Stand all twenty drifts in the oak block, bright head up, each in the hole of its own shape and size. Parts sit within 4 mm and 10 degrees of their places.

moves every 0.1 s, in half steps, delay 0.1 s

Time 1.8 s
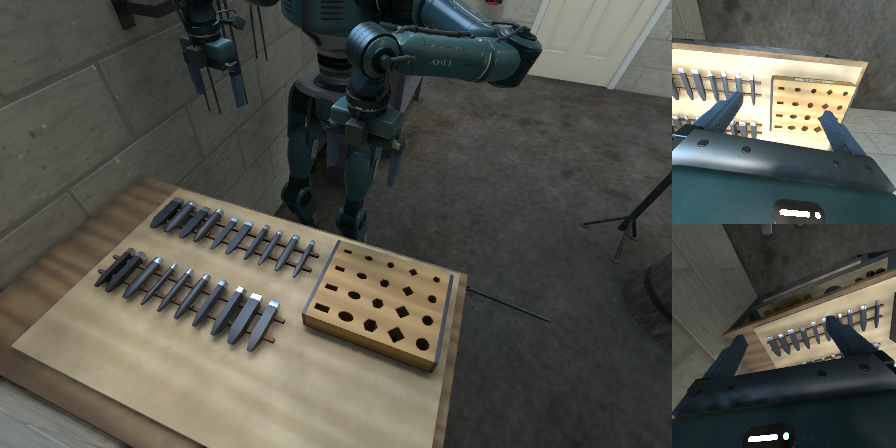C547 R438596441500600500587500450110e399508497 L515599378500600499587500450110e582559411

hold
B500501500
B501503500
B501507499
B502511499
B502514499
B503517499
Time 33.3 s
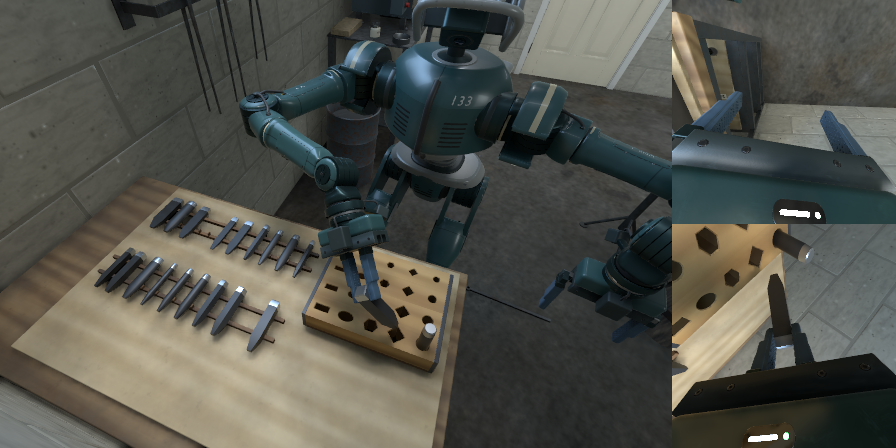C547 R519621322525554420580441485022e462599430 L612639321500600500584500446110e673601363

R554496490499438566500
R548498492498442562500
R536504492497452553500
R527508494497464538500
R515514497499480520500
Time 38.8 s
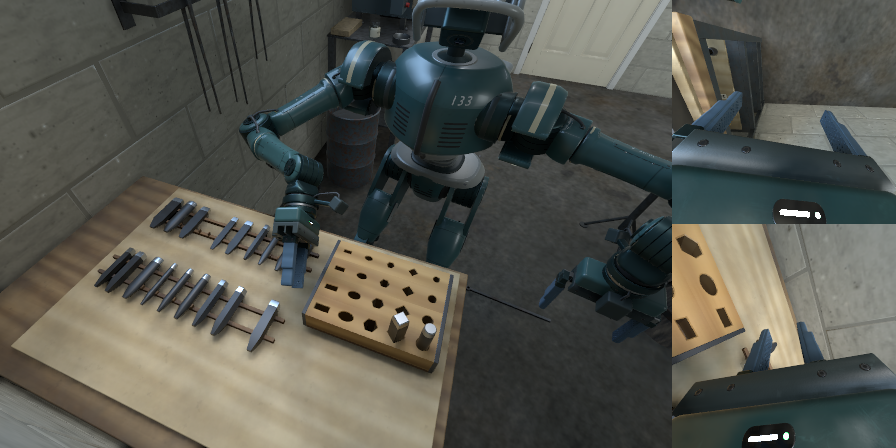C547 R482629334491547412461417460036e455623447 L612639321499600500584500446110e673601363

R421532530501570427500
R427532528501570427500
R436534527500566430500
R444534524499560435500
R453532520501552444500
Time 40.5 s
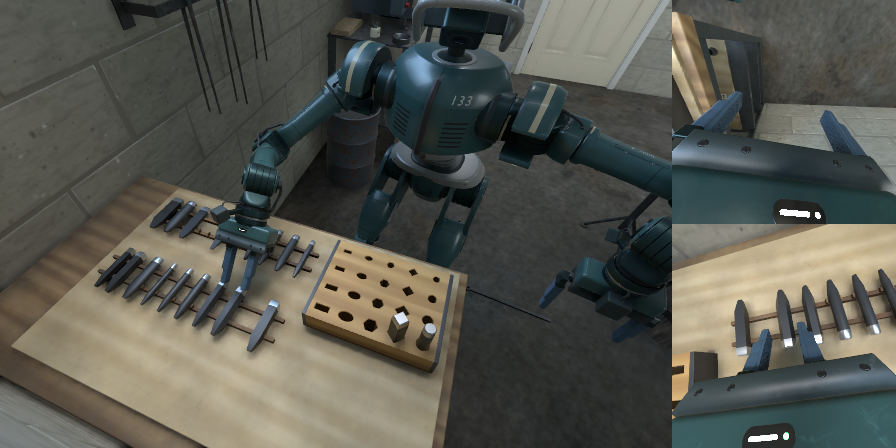C547 R453647345475571434407501537036e460637450 L612639321499600500584500446110e673601363

R498534494
R499534498
R500532500
R498522501
R498514501
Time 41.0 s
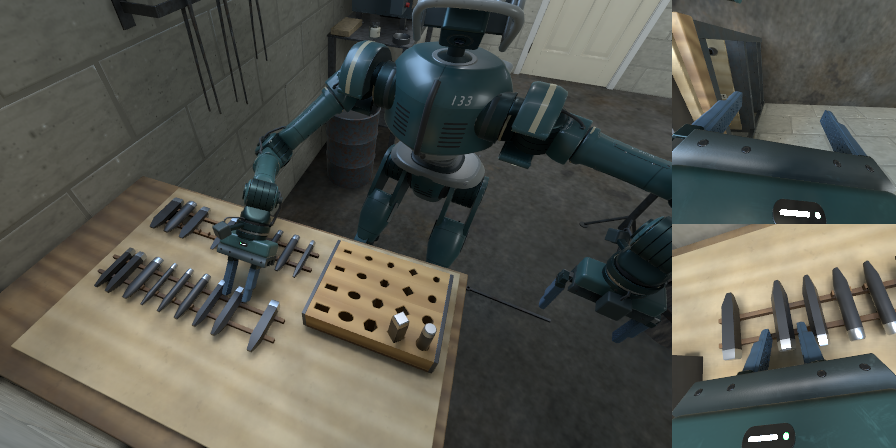C547 R452656344475571435407501537036e462640451 L612639321499600500584500446110e673601363

hold
R500502500
hold
hold
R500500500500502500464
hold
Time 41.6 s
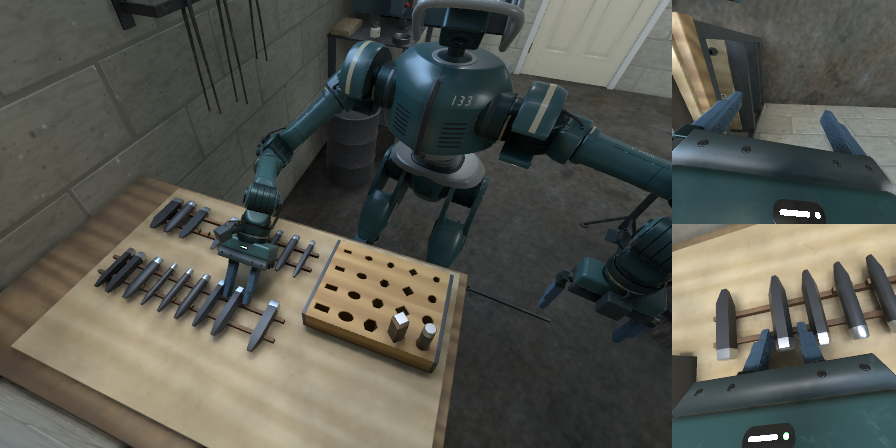C547 R452658344475571435407501537036e462641452 L612639321499600500584500446110e673601363

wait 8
R500502500
hold
hold
R500494500
R500482500
R500462500
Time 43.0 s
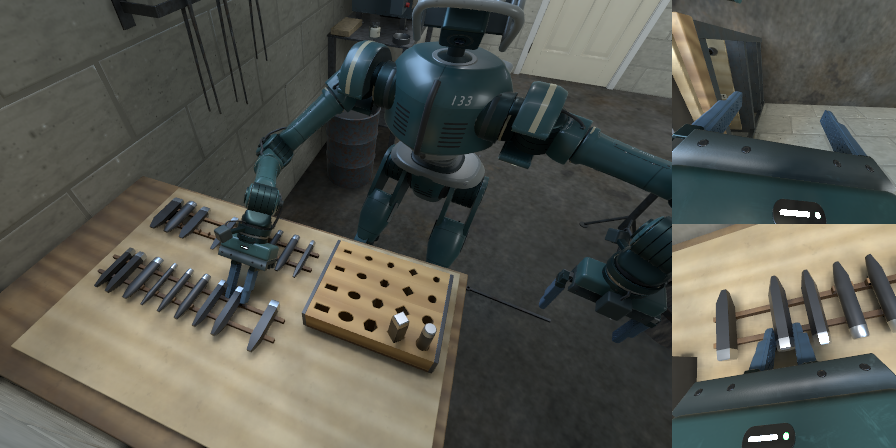C547 R452658344474571435407501538025e462641451 L612639321499600500584500446110e673601363

R503446498497496502500
R514444495502486513500
R526448492508474526500
R540450487513460537500
R550454485517450546500
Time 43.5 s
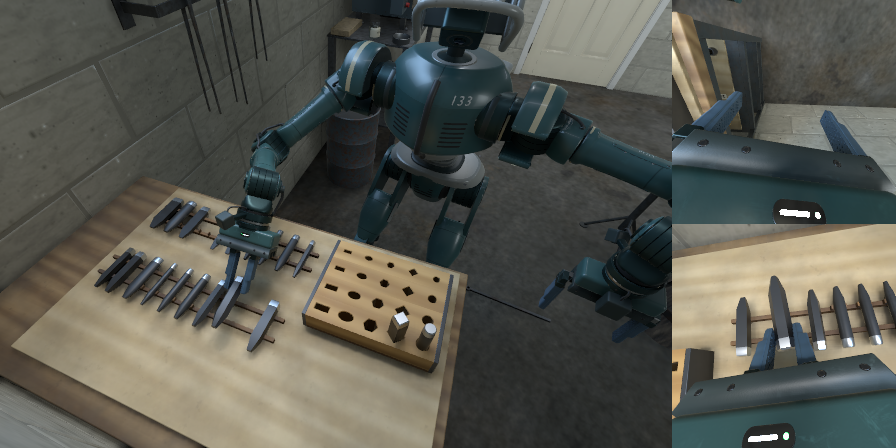C547 R455646343474571435404491527025e460635448 L612639321500600500584500446110e673601363

R559458484520442554500
R567460481522438557500
R572460478524434561500
R576462477524430564500
R579466478525428565500
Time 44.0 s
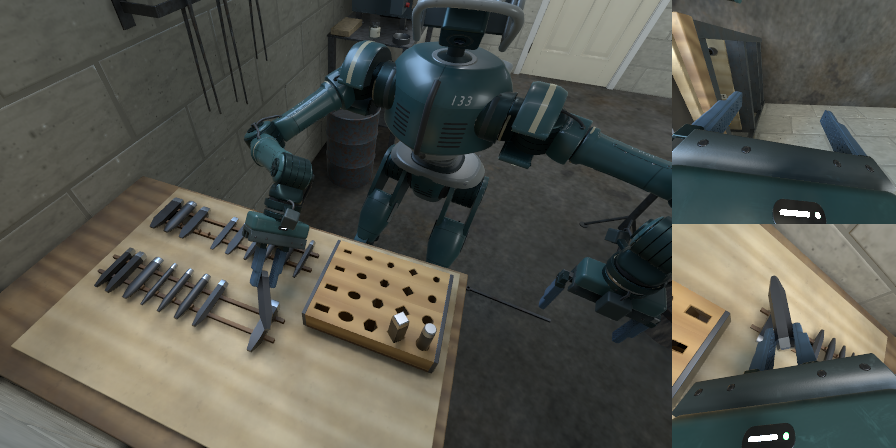C547 R472635338474571435423444470025e459622439 L612639321500600500584500446110e673601363

R581468477525430565500
R581468477525430565500
R582470475525428565500
R578474476527430564500
R576476477527432564500
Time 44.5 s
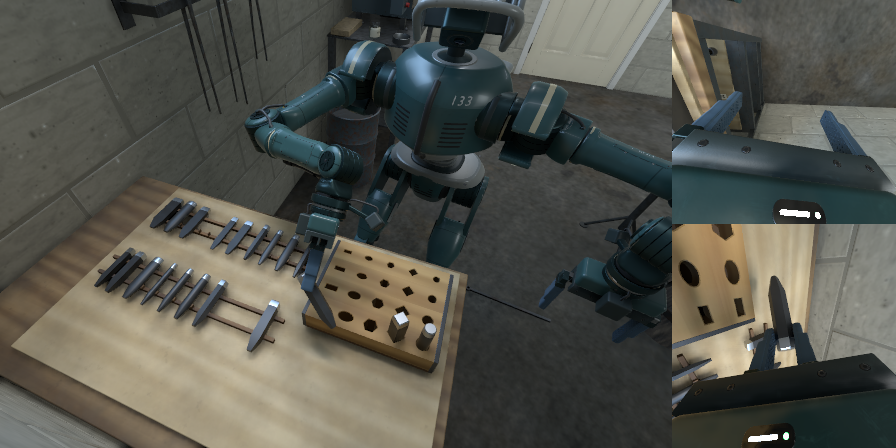C547 R494627332475571435503433426025e465607427 L612639321500600500584500446110e673601363

R573480479524432564500
R569484480523434559500e541458467
R561488483522440553500e540468470 Le502496499
R555492485519446550500
R544496487515454543500
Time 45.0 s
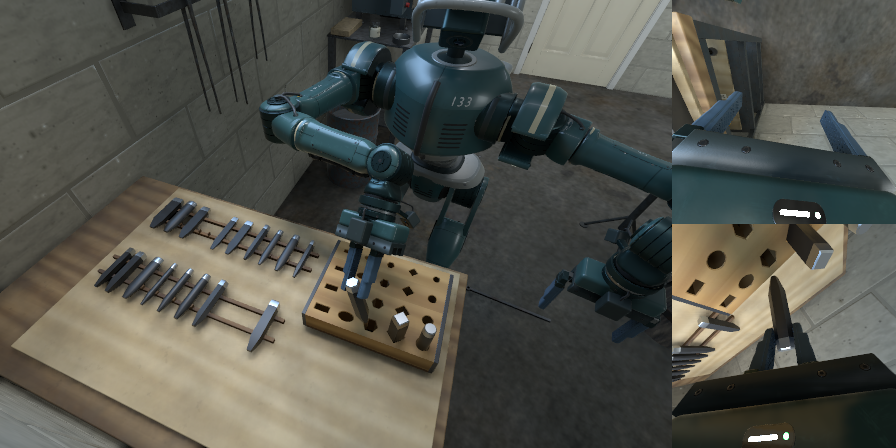C547 R513623326474572435576474441025e476594416 L612639321500600500584500446110e673601362

R532504490511466531500
R517512496507482517500
R504516499
R501512502500498500500
hold
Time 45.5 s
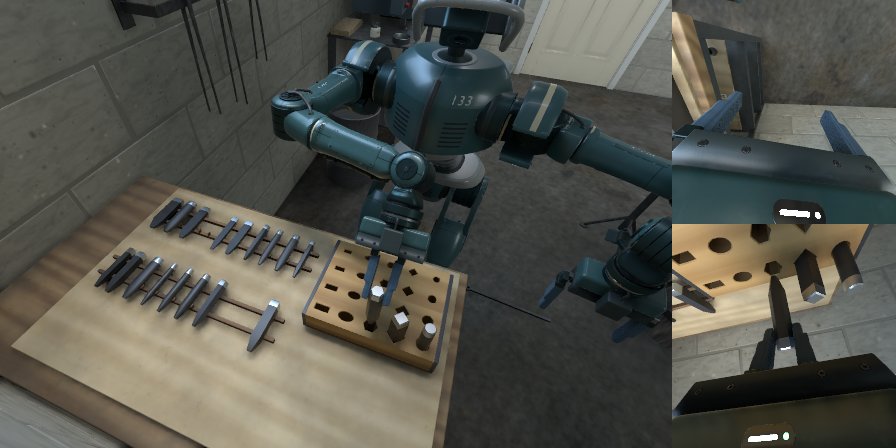C547 R520625324474571435593500462025e481591413 L612639321500600500584500446110e673601363

hold
R500498500
hold
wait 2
R500506500
R500516500
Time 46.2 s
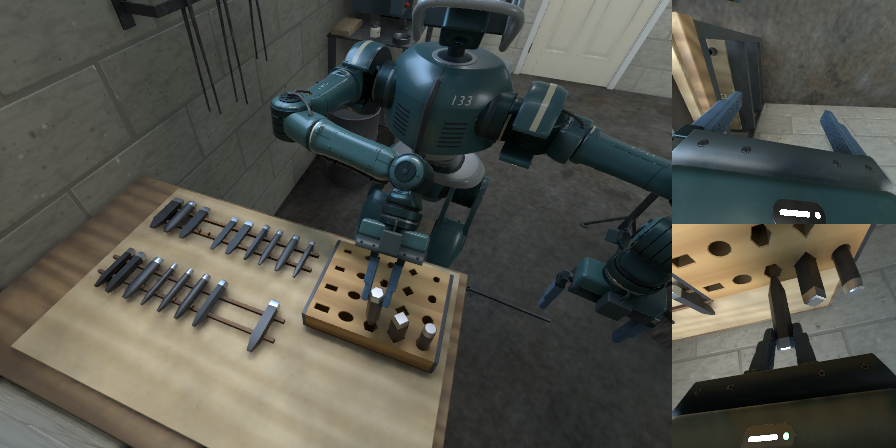C547 R520626324474571435593499463025e481591413 L612639321500600500584500446110e673601363

R498524501
R498528501
R500532500
R500536500
R500532500
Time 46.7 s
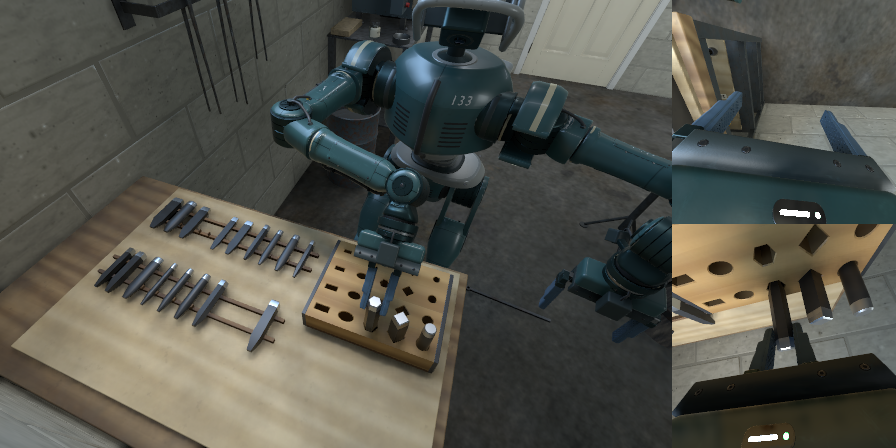C547 R520634324474571435593499463025e481595413 L612639321500600500584500446110e673601363

R500524500
R500516500
R500510500
hold
hold
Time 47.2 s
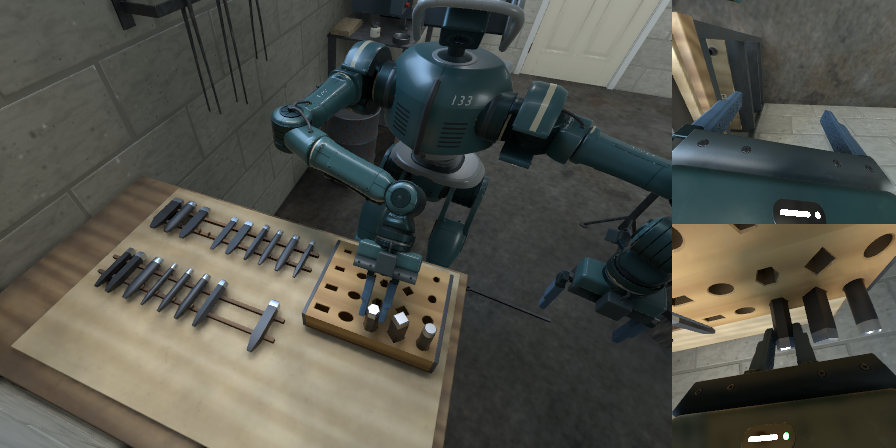C547 R520639324474571435593499463025e481598413 L612639321499600500584500446110e673601363

hold
R499500498500500500510
R499500498500500500508
hold
R501502502
R501496502
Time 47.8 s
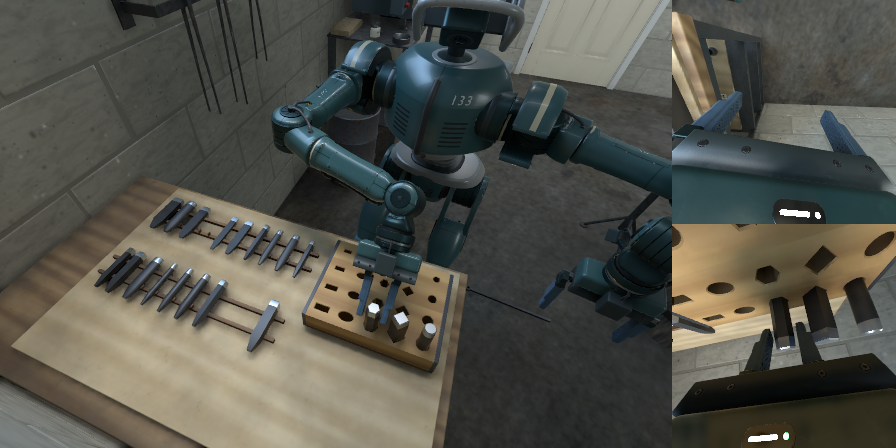C547 R520639324474571435593499463033e481598413 L612639321499600500584500446110e673601363

R498484501
R500466500
R500452500
R490450510498506494500
R466458528494518485500
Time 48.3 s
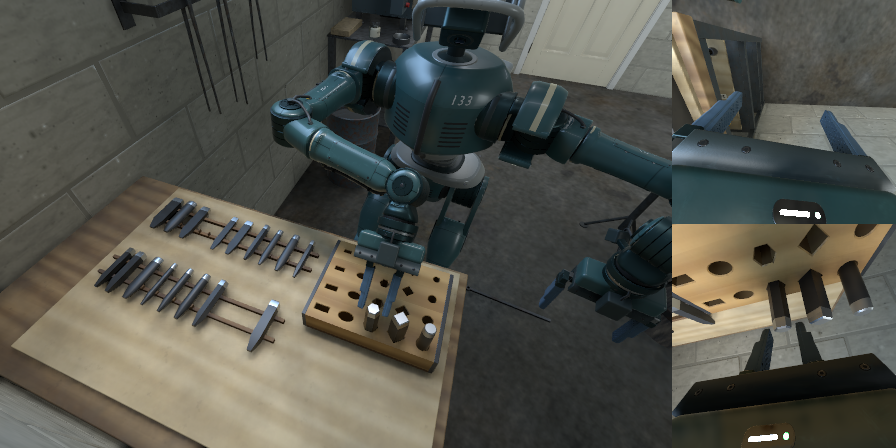C547 R520631324474571435593498462033e481594413 L612639321499600500584500446110e673601363

R444472545489528473500e442508542
R425482561485538464500e429522556
R412492570484546458500e422532570
R401498579482552452500
R395506584478556447500
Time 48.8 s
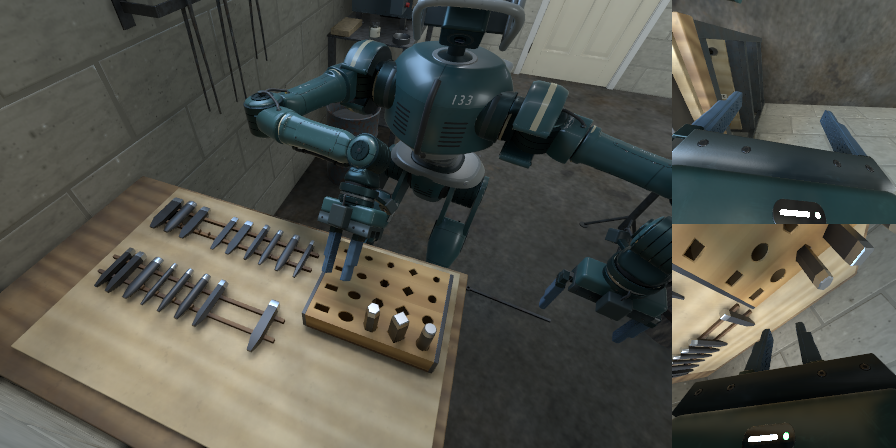C547 R501625339475571435570467437033e465597426 L612638321499600500584500446110e673600363

R391510586477560445500
R393514585477564441500
R394516586476566439500
R391518586474568438500
R391520586476570436500
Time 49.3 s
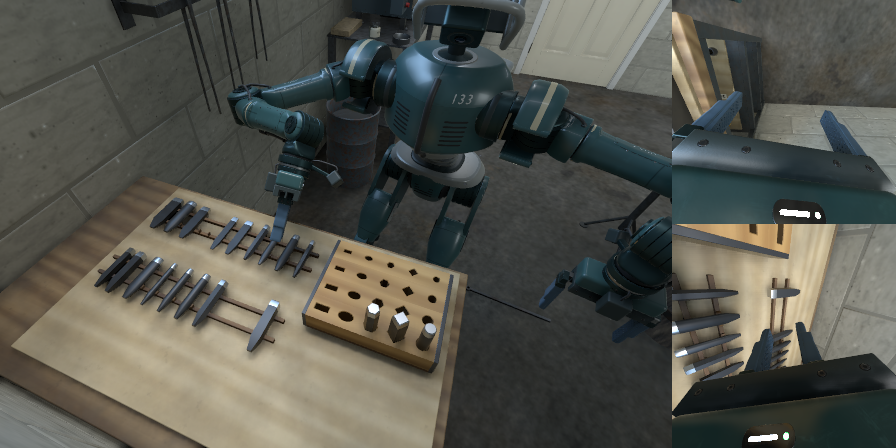C547 R472628362475571434497431428033e448608456 L612639321499600500584500446110e673600363

R394522586476568436500
R394522586474568438500
R395524584476566439500
R393526585477566441500
R395526584477562445500
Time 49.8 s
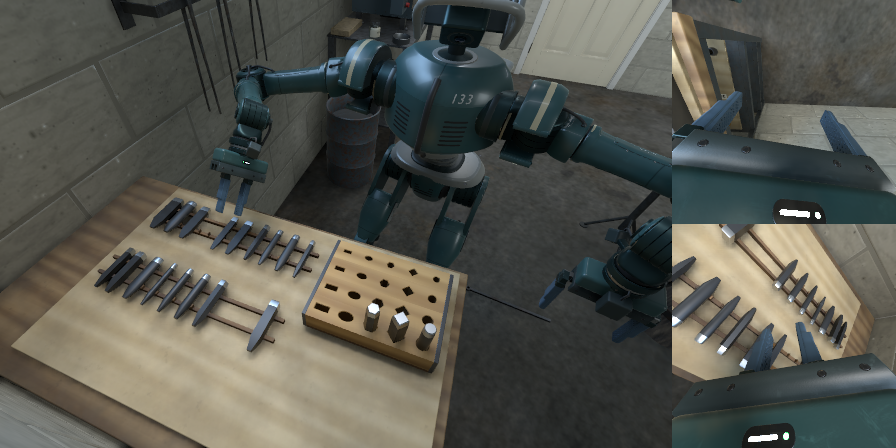C547 R442634386474571434421445471033e446611492 L612639321499600500584500446110e673600363

R395526584478558447500
R400528580481554450500
R408530575482548456500
R420530564485540464500
R437528553488532472500
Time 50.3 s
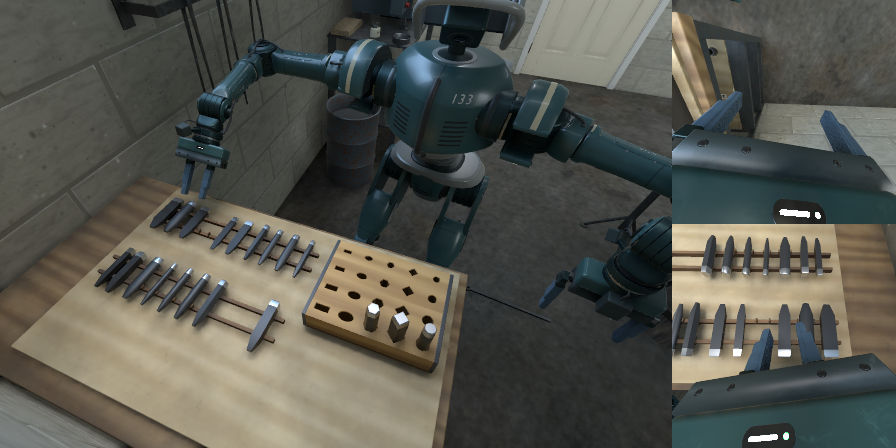C547 R415642407474571435404488525033e452601514 L612639321499600500584500446110e673600363

R459526535492522481500
R481524515497510492500
R497520502
hold
hold
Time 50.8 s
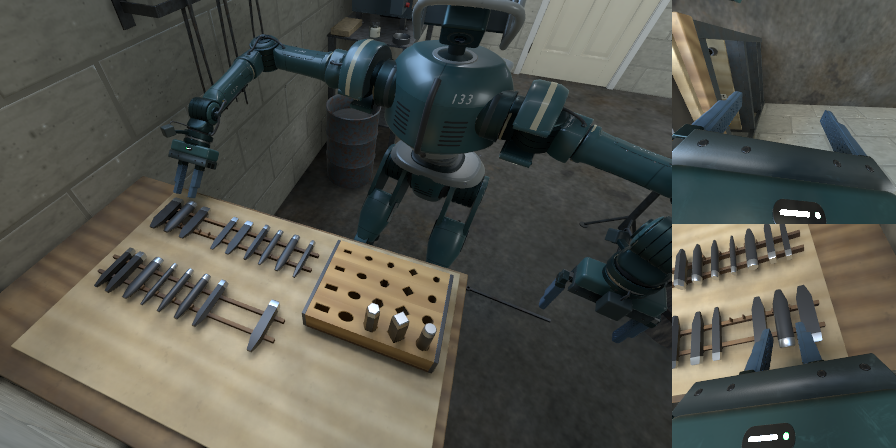C547 R408648413474571435407500538033e454599517 L612639321499600500584500446110e673600363

hold
hold
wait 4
R499510491
R499520484499500498500
R498530487
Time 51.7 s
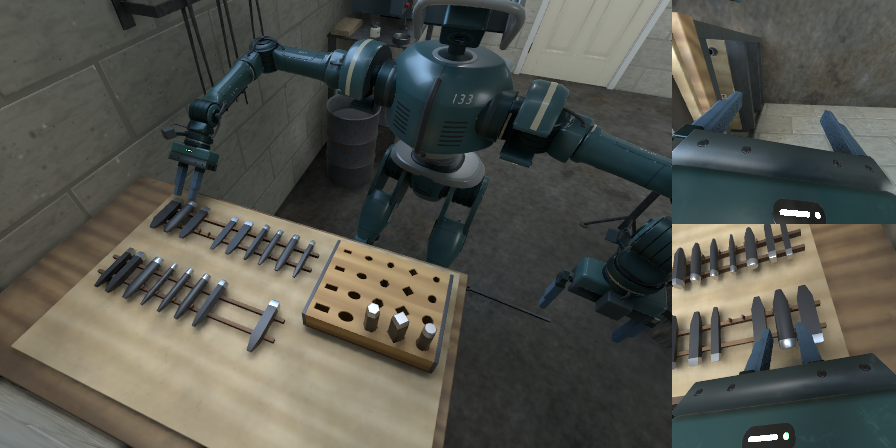C547 R408649412474571435407500537033e453600516 L612639321499600500584500446110e673600363

R498532494
R499532498
R500528500
R500522500
R500514500
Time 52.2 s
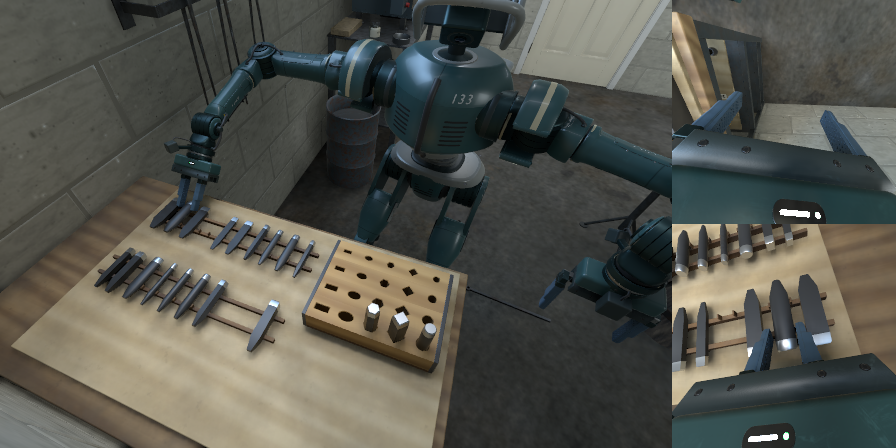C547 R408657411474571434407501537033e452603514 L612639321499600500584500446110e673600363

hold
hold
R500500500
hold
R500500500500500500467
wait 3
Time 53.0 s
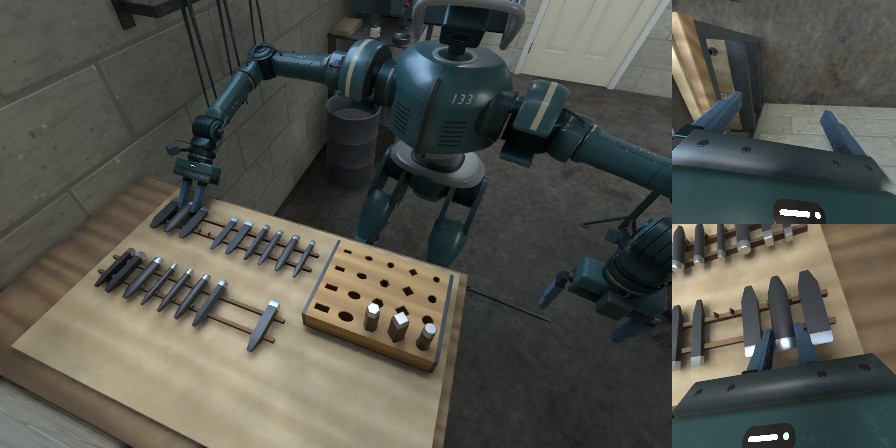C547 R408659411474571434407501537028e452603514 L612639321499600500584500446110e673600363

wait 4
R500498500
hold
hold
R501490497
R502478499
R500462500
R502450499499498503500
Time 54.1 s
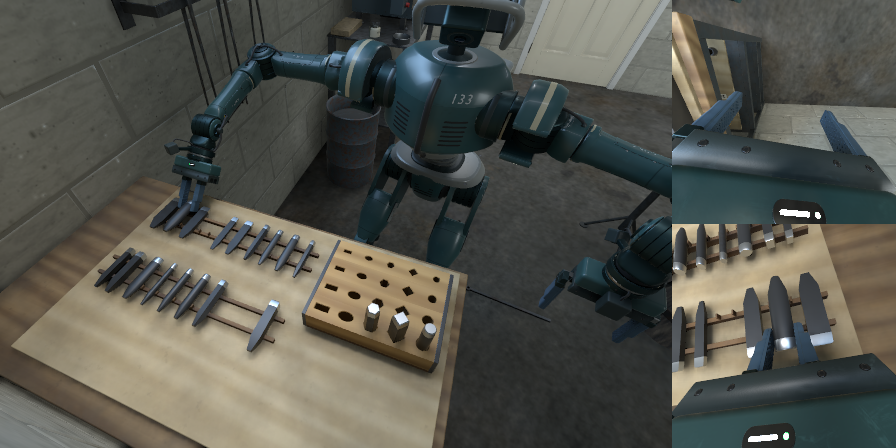C547 R408657410474571435407501537028e452603514 L612639321500600500584500446110e673600363

R519446485502488511500
R536448471506478520500
R553454457511468531500
R567456445514458539500
R580460433518450544500
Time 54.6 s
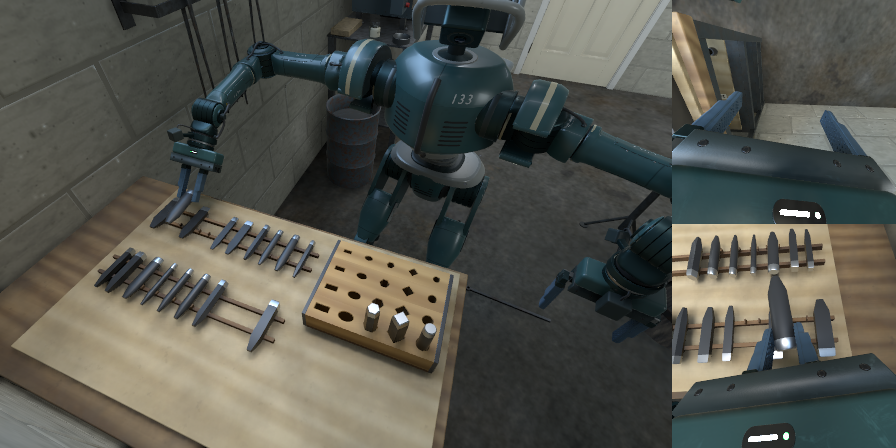C547 R415644405474571435404486522028e452603513 L612639321500600500584500446110e673600363

R586462427519446550500e478526440
R594462421520440554500
R599464418522438557500
R602468416523436559500
R602470416523434559500
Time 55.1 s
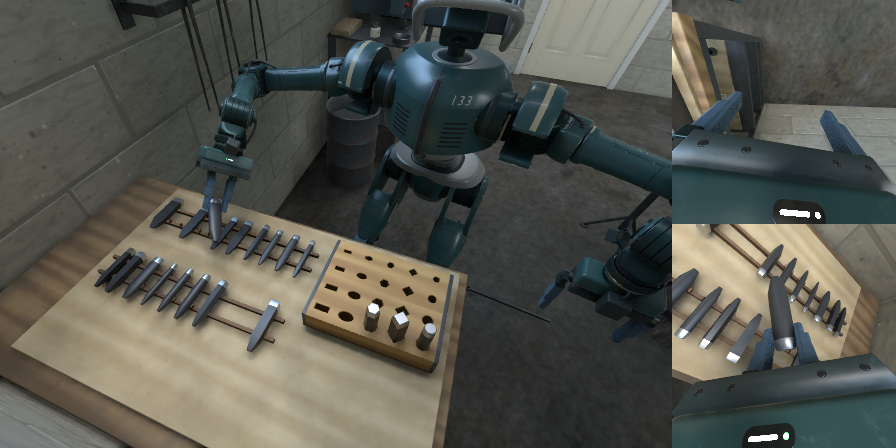C547 R439634385474572435425443467028e446610494 L612638321500600500584500446110e673601363

R606472414524432561500e497496379
R606474414523430562500e506480377
R604474415523432562500
R605476416524432561500
R602478416523434559500
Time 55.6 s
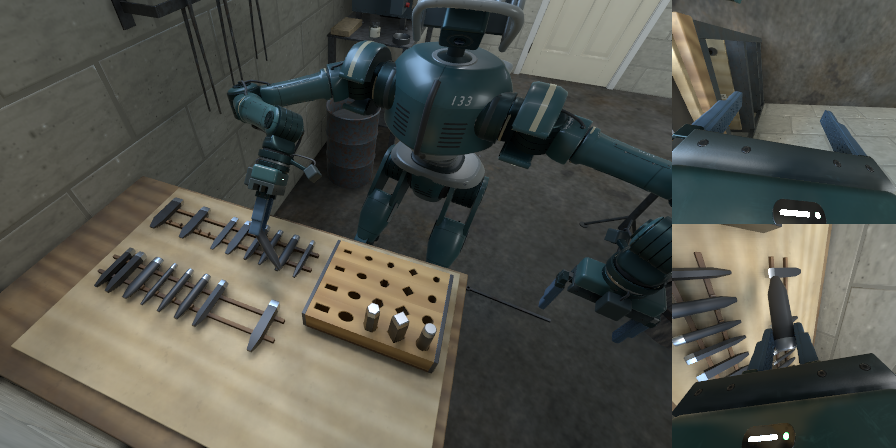C547 R468627361474572435502433426028e447608460 L612639321500600500584500446110e673601363

R600480420522436557500
R597484422521438556500
R590486427520444551500
R583490434517448546500
R573494443515454540500
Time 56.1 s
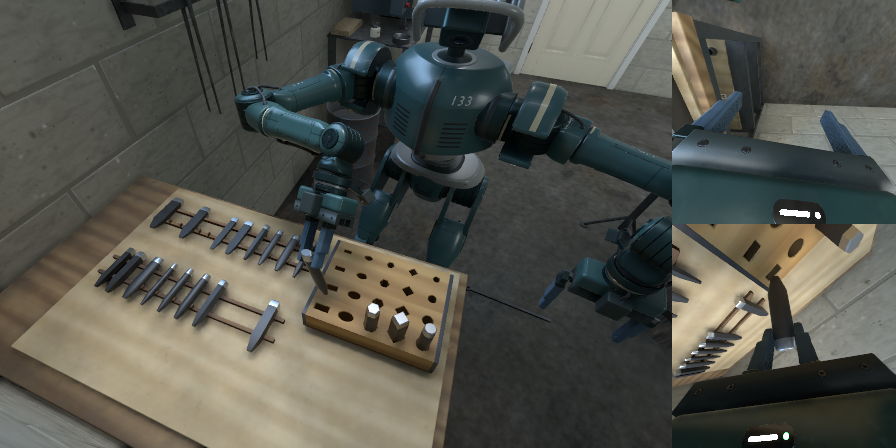C547 R495622339474572435573470438028e460597431 L612639321500600499584500446110e673601363

R556500455512464533500
R543504464510472525500
R524512481505484514500
R508516494
R498512501
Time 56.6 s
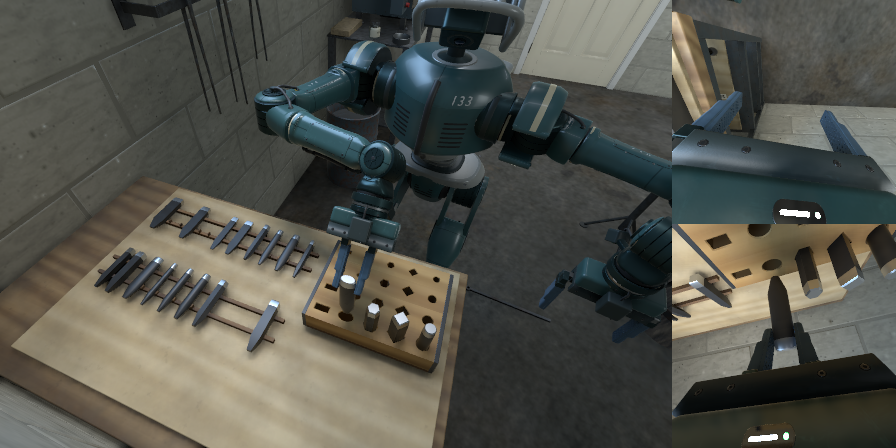C547 R509623328474571435593499462028e472592419 L612639321500600500584500446110e673601363

R498504501
hold
hold
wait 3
R499506503501500502500
R498514504
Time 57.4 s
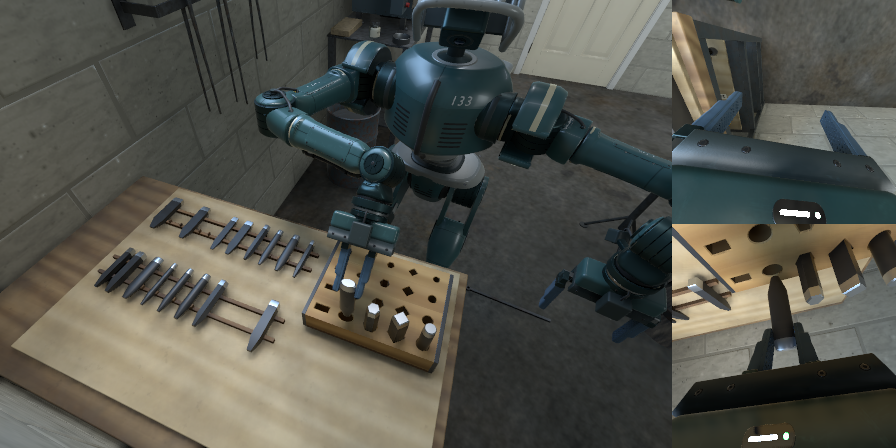C547 R509625328474571435593499462028e472593419 L612639321500600500584500446110e673601363

R499524503
R499532503
R501536502
R500534500
R500530500
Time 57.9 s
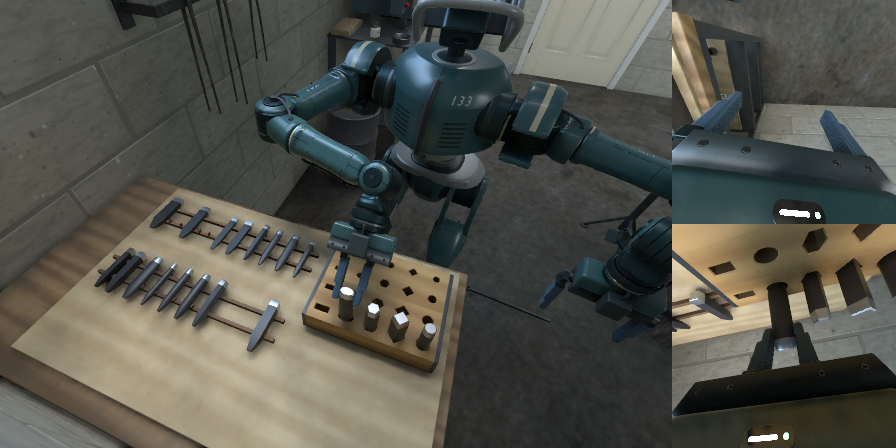C547 R509633329474571435593500462028e471596420 L612639321500600500584500446110e673601363

R501526502
R500518500
R500510500
hold
hold
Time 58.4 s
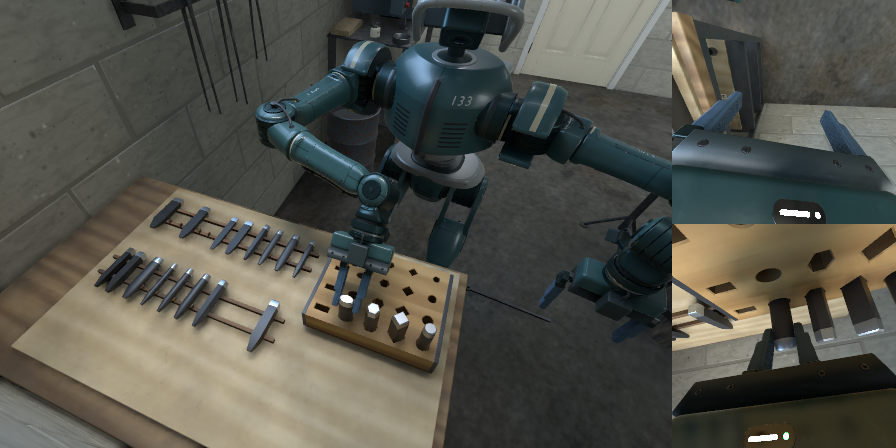C547 R509639329474571435593500462028e471599420 L612639321499600500584500446110e673601363

hold
R500500500500500500510
R500500500500500500505
hold
hold
hold
